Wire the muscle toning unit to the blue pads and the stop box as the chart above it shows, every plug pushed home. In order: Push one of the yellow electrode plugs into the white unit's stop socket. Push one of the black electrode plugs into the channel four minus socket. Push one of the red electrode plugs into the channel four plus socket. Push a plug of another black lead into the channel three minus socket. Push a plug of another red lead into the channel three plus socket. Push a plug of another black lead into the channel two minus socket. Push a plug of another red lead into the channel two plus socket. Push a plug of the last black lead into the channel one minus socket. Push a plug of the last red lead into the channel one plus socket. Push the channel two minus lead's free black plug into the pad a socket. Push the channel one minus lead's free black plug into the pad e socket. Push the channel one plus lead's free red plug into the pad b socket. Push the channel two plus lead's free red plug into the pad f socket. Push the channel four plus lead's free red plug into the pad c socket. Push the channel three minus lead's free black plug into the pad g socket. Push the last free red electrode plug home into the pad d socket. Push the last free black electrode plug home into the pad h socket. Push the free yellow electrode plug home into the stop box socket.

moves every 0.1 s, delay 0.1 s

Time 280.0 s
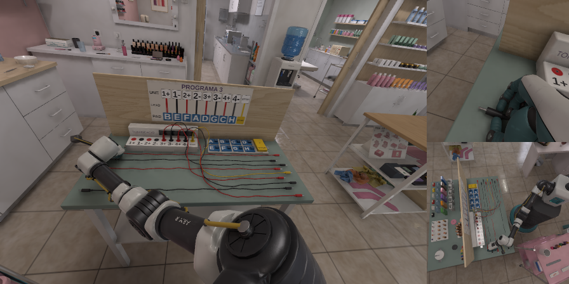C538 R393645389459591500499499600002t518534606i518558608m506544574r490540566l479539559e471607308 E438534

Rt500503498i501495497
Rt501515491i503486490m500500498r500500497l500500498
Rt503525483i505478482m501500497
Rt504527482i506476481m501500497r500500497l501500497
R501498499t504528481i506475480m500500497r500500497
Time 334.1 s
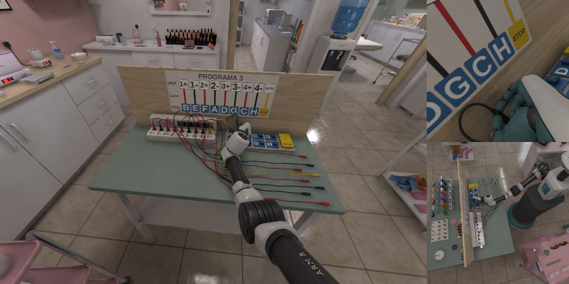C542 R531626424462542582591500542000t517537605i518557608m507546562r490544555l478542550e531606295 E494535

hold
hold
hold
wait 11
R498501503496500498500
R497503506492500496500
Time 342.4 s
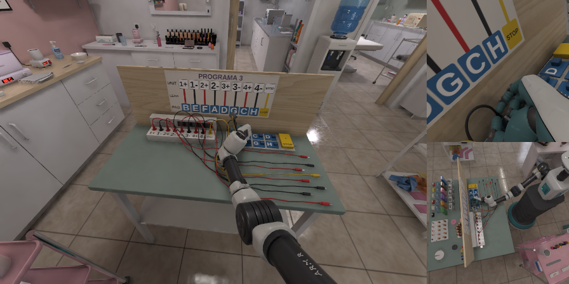C542 R532628422469548582593500536000t517536607i519554609m507543574r490540566l479539560e529606294 E494535

Rt501507496i501492495m500500499r500500499l500500499
Rt502514491i503486490m500500497r500500497l500500497
R499497498t502519489i504483488
R499498498m500500497r500500497l501500497
R499501498500500499500m500500497r500500497
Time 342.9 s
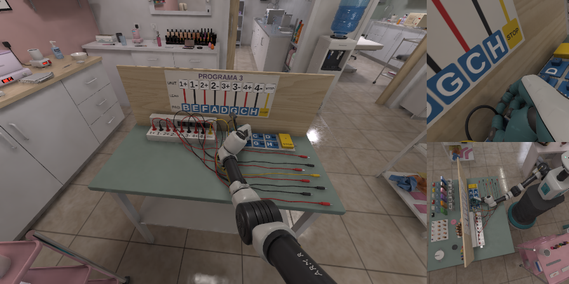C542 R532628422469548582593500536000t517537606i519552608m507543571r490540563l479539557e529606294 E494535

R499504498501500498500i504483488m500500497l501501498
R499507498m500500497r500500497l500500498
R499510498500500498500
R499512498500500498500t502517490m500500497r500501497l500500498
R499514498500500498500
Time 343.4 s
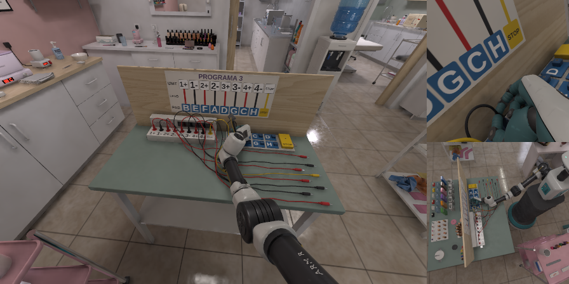C542 R532628423470547583593496536000t518538605i519552607m507544566r490540559l479539554e530605296 E494535

R499515498500500498500m500500497r500501498l500501498
R499516497499500498500
hold
Rm500501499r499501499l500501499
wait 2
R499511497498500501500t501515493i503486491r500501500
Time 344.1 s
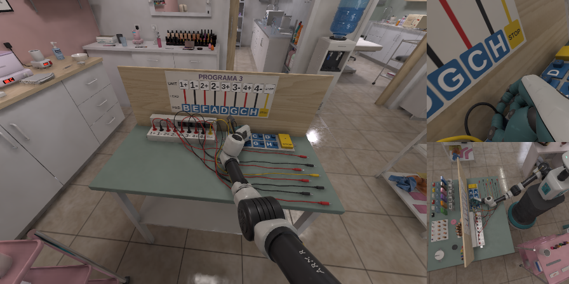C542 R532629424471547583593493536000t519538604i519552607m507544563r490542556l478541551e530604297 E494535

R499507498497500503500t500506497i501496496m499499505r500499504l500499501
R500502497497500504500t499495501i499508500m499501507r500498508l501498505
R501497495498500503500t499491503i498512501m500499509l501498508
R504491488498500501500t498490504i498512502
R507483481498499499500t499494501m500499504r500500502
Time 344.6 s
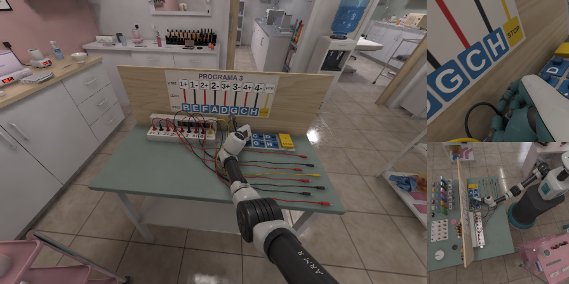C542 R532629422469549581593499536006t518532606i518562607m506544571r490540564l479539557e529607293 E494535

R509474476496496495500t500499499i500502500r500500502
R509467476493493490500t500501499i500499500
R511466475490490486500
R519474466487487483500
R528485456485485480500
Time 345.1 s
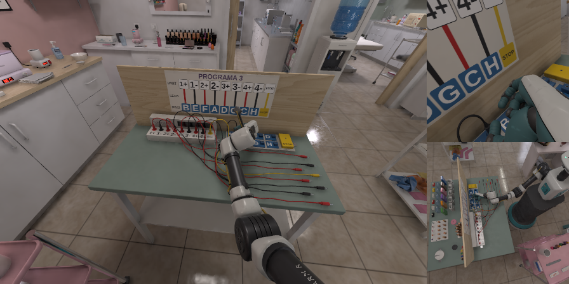C542 R538616410468562572588491547010t517529606i517565608m506543574r490540566l479539559e529614286 E494535

R534495450484484478500
R537502448484484478500
R538507448484485478500
R538508448484485479500
R538508447484485479500
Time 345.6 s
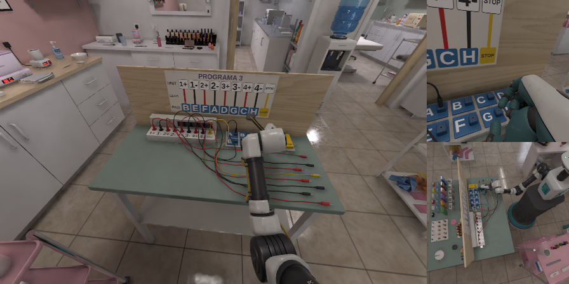C542 R555617384480588544566479572010t517529606i517565608m506543574r490540566l479539559e543624276 E494535

R538507447484485479500
R538508447484485478500
R538508448484485478500
R537509447484485479500
R536510448484485479500
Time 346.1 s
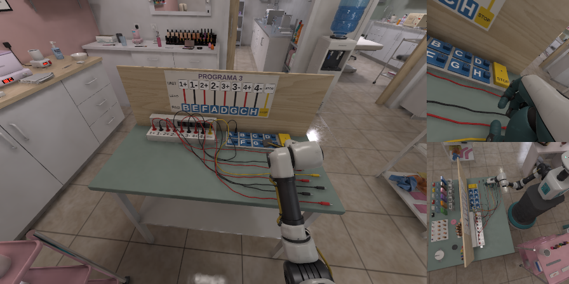C542 R575623356507599516537483592010t517529606i517565608m506543574r490540566l479539559e566628262 E494535

R533513451485486480500
R528515457486487482500
R519516469489490486500
R511513482492493491500
R504507493
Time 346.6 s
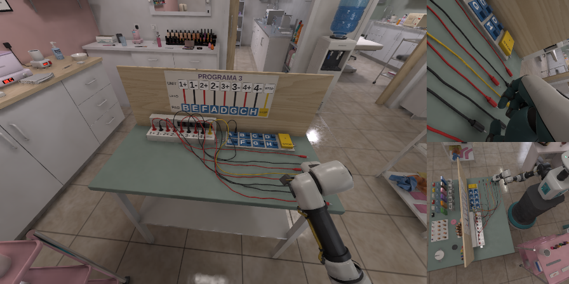C542 R590630335535594498512498599010t517529606i517565608m506543574r490540566l479539559e583626245 E494535

R501501498499499498500
hold
hold
R498506500
R498514500
